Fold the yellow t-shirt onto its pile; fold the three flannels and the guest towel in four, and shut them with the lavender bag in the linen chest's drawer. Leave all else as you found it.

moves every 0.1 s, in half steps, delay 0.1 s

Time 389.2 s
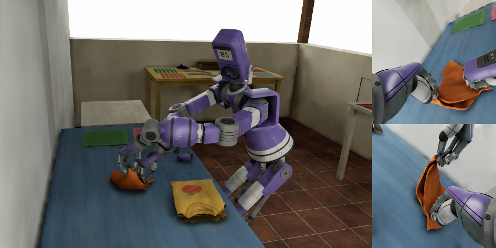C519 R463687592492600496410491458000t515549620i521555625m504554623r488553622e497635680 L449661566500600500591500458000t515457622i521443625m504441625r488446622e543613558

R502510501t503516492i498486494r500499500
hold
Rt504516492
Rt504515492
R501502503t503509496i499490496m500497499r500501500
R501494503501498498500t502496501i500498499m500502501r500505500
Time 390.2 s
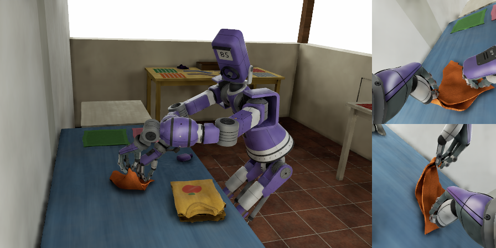C519 R463685592493600496411492455003t515539624i521557626m504557625r488558622e496634681 L449661566500600500591500458000t515457622i521443625m504441625r488446622e543613558

R499492502500482500500t500494500i500505500m500504500r500505500
R500494500500478500500t500497500i500502500m500502500r500503500
R502496501499474502500t500495500i500505500m500505500r500505500
R501498503499472502500t500498500i500502500m500502500r500502500
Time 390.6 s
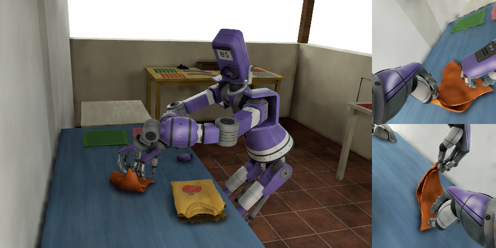C519 R463683592493600495419492442016t515531624i521562625m504562625r488563622e494633685 L449661566500600500591500458000t515457622i521443625m504441625r488446622e543613558

R502500504497470501500t500495500i500505500m500505500r500505500
R501498503497470501500t500498500i500502500m500503500r500502500e486492524
R501500503500472500500t500494500i500505500m500506500r500505500
R501500503500476500500t500498500i500502500m500502500r500502500
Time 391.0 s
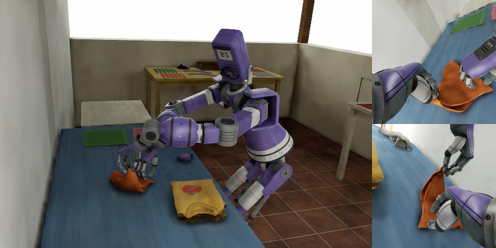C519 R463682593493599493433490426024t515527624i521567625m504567625r488567622e491632690 L449661566500600500591500458000t515457622i521443625m504441625r488446622e543613558

R502504501498482499500t500496500i500503500m500503500r500503500
R500506500498488499500
R500510500500492500500
R500514500500492500500
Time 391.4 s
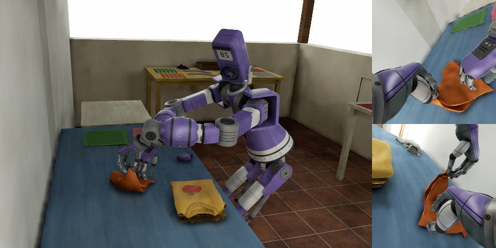C519 R463683593495599491442490419031t514524624i521570625m504570625r488570622e491632691 L449661566500600500591500458000t515457622i521443625m504441625r488446622e543613558

R500514500
R500510500500498500500
hold
hold
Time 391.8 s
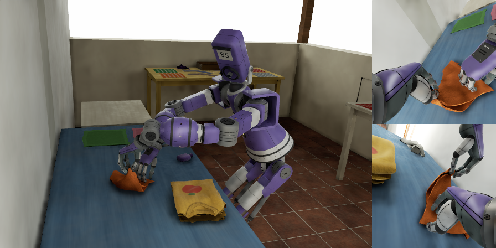C519 R463686593495599491445490417032t514523624i521570625m504570625r488571622e491633691 L449661566500600500591500458000t515457622i521443625m504441625r488446622e543613558

R500500500
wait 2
R500504500
R500508500
R500510500
R500508500
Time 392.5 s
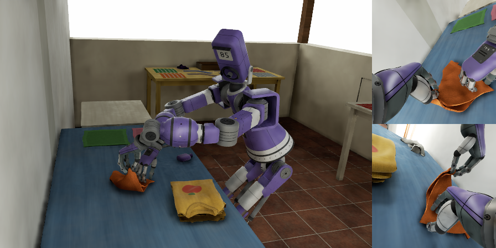C519 R463687593495599491445490417032t514523624i521570625m504570625r488571622e492634691 L449661566500600500591500458000t515457622i521443625m504441625r488446622e543613558

R500510500
R498510499
R500510500t501500500
R500510500i500501500
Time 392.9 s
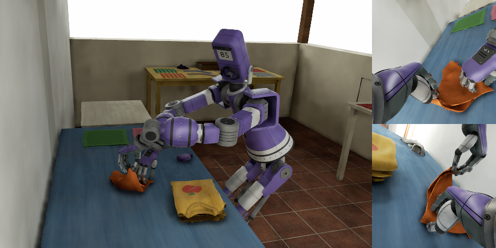C519 R463687593494599491445489417032t514523624i521569625m504570625r488571622e492634691 L449661566500600500591500458000t515457622i521443625m504441625r488446622e543613558

hold
Rm501501501
Ri499502500
hold
Rt501501501i500502501m500501501
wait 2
Rm500502501
Rt502501500
hold
Rt501503500i500498500m500498500r500497500
Rt501510498i500495499m500497499r500493500
R499510497500500500500t502520495i500489498m500495499
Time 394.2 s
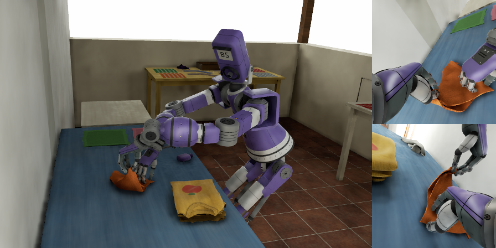C519 R463687593494599491445489417030t515524625i521570626m504570625r488569622e492634691 L449661566500600500591500458000t515457622i521443625m504441625r488446622e543613558

Rt503527490i500484495m500492497
R500508500500500500500t502522491i499485495m500492498r500497500
R499510502t502515494i499488496r500497500
R497510501497500501500t501511496m500495499
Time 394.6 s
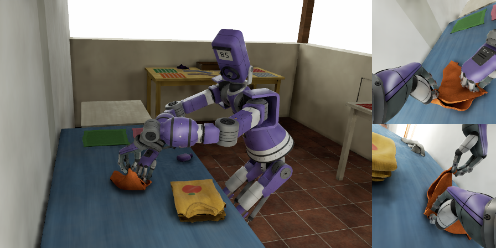C519 R463688592494599490446489417003t517544619i521560623m504564623r488563621e492634691 L449661566500600500591500458000t515457622i521443625m504441625r488446622e543613558

Rt501512495i500490497m500495499r500498500
R497510501t501513495i500489497m500494499r500498500
R498510499500500500500
R498510499499500502500t501514494i499488496m500494498r500498500
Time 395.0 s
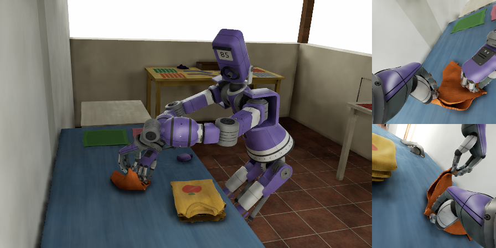C519 R463688592493599489446487417002t517544620i521560624m504562624r488560621e492635691 L449661566500600500591500458000t515457622i521443625m504441625r488446622e543613558

Rt501515494i499487496m500493498r500498500
R497510501499502502500
R497510501497502501500
R497512501497500501500t502516493i500486495m501493498r500499501
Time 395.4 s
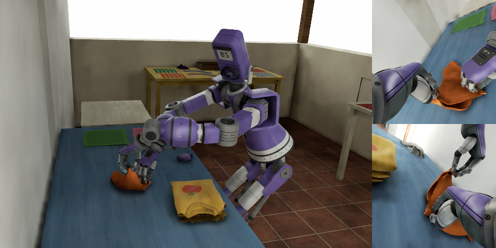C519 R463688591491599487446484417001t516544621i520560625m504561624r488557621e492636692 L449661566500600500591500458000t515457622i521443625m504441625r488446622e543613558

R497512501496500502500
R498510499r500499500
R498510499496500502500t502517492i500485494m500493497
R498510499496500502500
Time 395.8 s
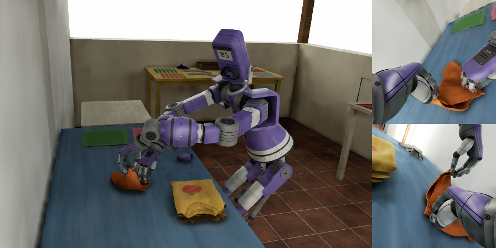C519 R462688591490598484446481418001t517544621i521560625m504560624r488556621e492637693 L449661566500600500591500458000t515457622i521443625m504441625r488446622e543613558

R497510501
hold
R498510499500500500500
hold
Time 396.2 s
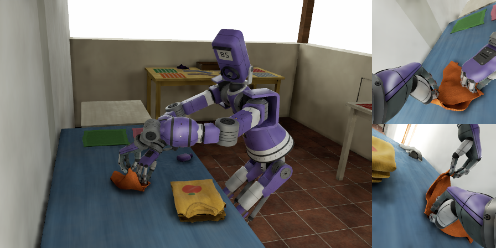C519 R462688591489598482447478418001t517544621i522559625m504560624r488555621e492638693 L449661566500600500591500458000t515457622i521443625m504441625r488446622e543613558

hold
Rr500500501
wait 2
R498498503 L500498500
R497484508503500499500 L501496503
R497472512504498498500 L502490504
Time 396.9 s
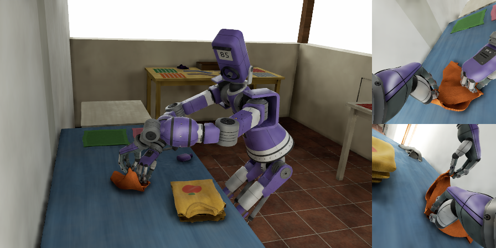C519 R462686591488598482447479418001t517544621i522559625m504560624r488555622e492637694 L449661566500600500591500458000t515457622i521443625m504441625r488446622e543613557

R497460515504496498500m501493497 L503488507
R497456519504496498500t501517492 L504486508
R496454524504496498500 L505486511
R497456527504494498500 L507484512
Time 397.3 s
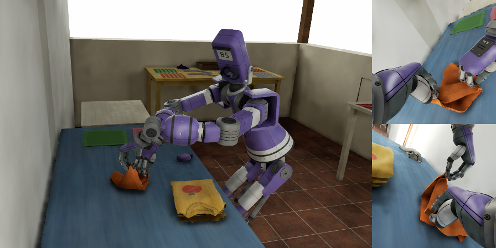C519 R462679595490598484448481416000t517544621i522559625m504560624r488555622e490633697 L450658567500600500591500458000t515457622i521443625m504441625r488446622e544612557

R497460527504494498500e486468524 L506484513
R496460528504494498500e487468527 L507486512
R494462530504494498500e488472528 L507488512500502500500
R495464533502494497500 L507488512
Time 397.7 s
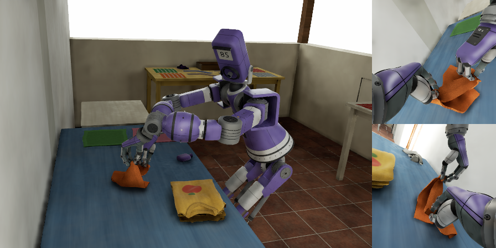C519 R461670601492599486452484414000t518544621i522559625m504560624r488555622e487627702 L451655570500600500591500458000t515457622i521443625m504441625r488446622e545611556

R495462533502494497500 L507486514
R495464537503494499500 L507486514
R495466537503494499500 L508486517
R493466539504494498500 L508486517501502503500
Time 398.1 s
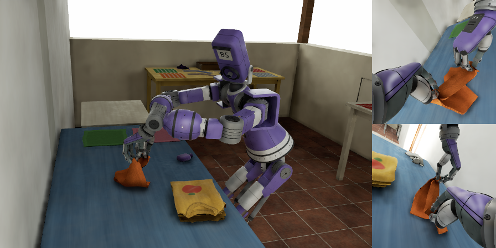C519 R460662608493599488456486412000t518544621i522559625m504560624r488555622e485623709 L453652573500600500590500457000t515457622i521443625m504441625r488446622e547610555

R495470540504494498500 L509488516e509488494
R496470543503494499500 L509488516502502501500
R493470546501494498500 L509488518
R494472549501494498500e500480543 L509488518502502501500
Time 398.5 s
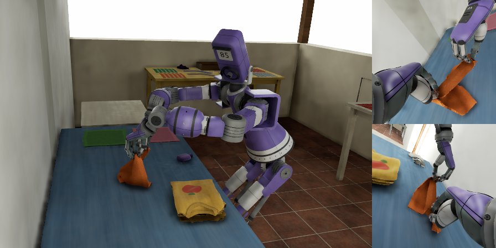C519 R459655618495599489460488409000t518544621i522559625m504560624r488555622e484618719 L455649577498600501590502456000t515457622i521443625m504441625r488446622e549607554

R495476547503494499500 L509490518
R495476544503494499500 L509490518
R496482543501494498500 L509492516501502503500
R496486536501496498500 L507494512
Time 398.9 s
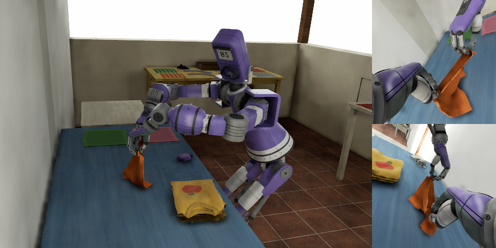C519 R458650628496599490464489407001t518544621i522560625m504560624r488555622e485615727 L457647581497600501589503455000t516457622i521443625m504441625r488446622e550607553

R497492527501496498500 L504496508r500501500
R498496513
hold
hold
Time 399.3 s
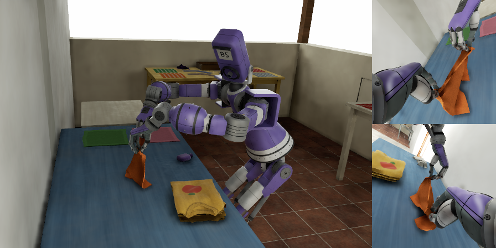C519 R457649631497599490466490407001t518544621i522560625m504560624r488555622e485615730 L457646582497600502589504454000t516457622i521443625m504442625r488447622e551607553

hold
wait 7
R497490508502500501500 L501492506
R496478514501500503500 L503482514501500503500
R495466526499498504500 L505470525503502507500
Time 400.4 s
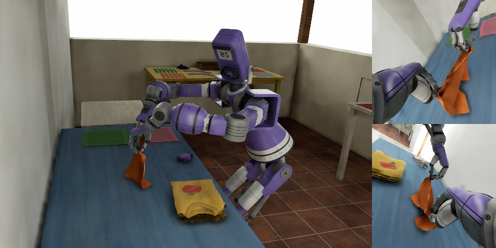C519 R457647632496600491466490407001t518544621i522560625m504560624r488555622e485614731 L457645583496600502589504454000t516457622i521443625m504442625r488447622e551606553

R495458533499498504500 L505462532504502508500
R496452538499496504500 L508456539503502507500
R496450543499496504500 L509454544503504507500
R498452547499496504500e511474538 L511456548504504508500
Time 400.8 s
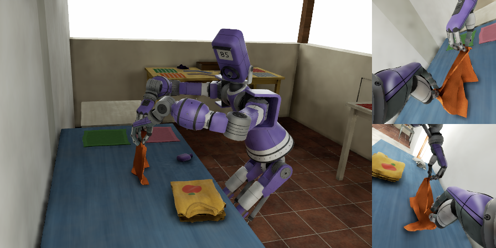C519 R456640638494599490468488406000t518544621i522560625m504560625r488555622e486612735 L458639589492600504588509453000t516457622i521443625m504442625r488447622e552605552

R499454545499496504500 L513460549506502506500
R501460546501496506500 L516464549504502505500
R501466546501496506500 L514470550504504505500
R501472549499496504500 L515476553502504504500
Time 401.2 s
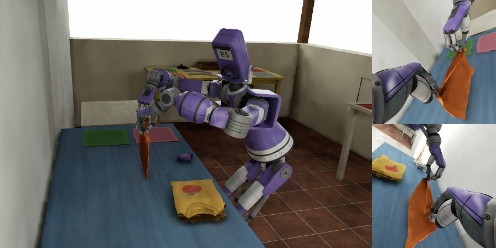C519 R456630648490599489471487405000t518544621i522560625m504560625r488555622e489607743 L461630600487599507587514452000t516457622i521443625m504442625r488447622e552602552

R501478549501496503500 L515480553502502504500e496486502
R505484551502494504500 L518484553501502503500e497482505
R507486550502494504500 L519486551499502504500
R509486552502496504500 L521488555498502503500
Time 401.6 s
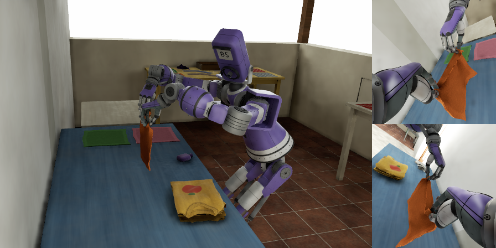C519 R456625658487599489475486404000t518544621i522560625m504560625r488555622e492606751 L464625611485598509585518450000t516457622i521443625m504442625r488447622e552599553

R511486553502496504500 L522488558497502505500
R514490555502496504500 L523490559497502505500
R517492557499496504500 L526490558495502504500
R520492557501494503500 L528492559494502506500
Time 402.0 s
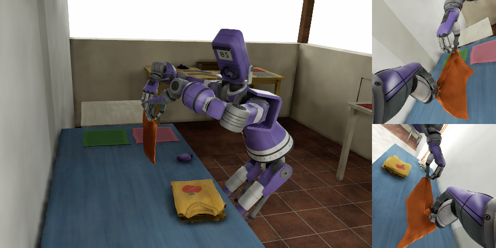C519 R459622671484598490479487403000t518544621i522560625m504560625r488555622e499607763 L470623625481598506584520449000t516457622i521443625m504442625r488447622e548596555

R522494558501494503500e538492544 L526494558494502506500
R521496552502496504500 L526496555494500506500
R520496549 L524496550494500506500
R517498540502498501500 L521498540495500504500
